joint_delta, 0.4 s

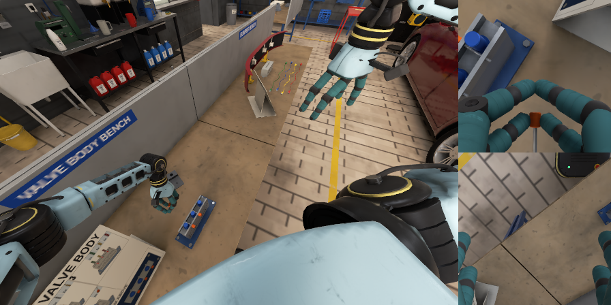R joints 34 121 -14 116 -57 98 105, 314 -421 556, 0 0 -100, 0 100 0, 112, tips 19 -66 131, 19 66 131, -19 66 131, -19 -66 131. L joints 69 14 -104 64 -89 83 121, 423 101 144, -36 13 -92, 35 94 0, 0, tips 19 7 130, 19 -6 130, -19 -11 131, -19 13 131. Torso joints 923. Base. Camera 121 -35 795, 55 -27 -79, -45 -90 0

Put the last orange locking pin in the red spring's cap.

R500500500500500499500500i500500500 L472466547568548455850500t500498499i500503499m500505498r500495498 B500500500
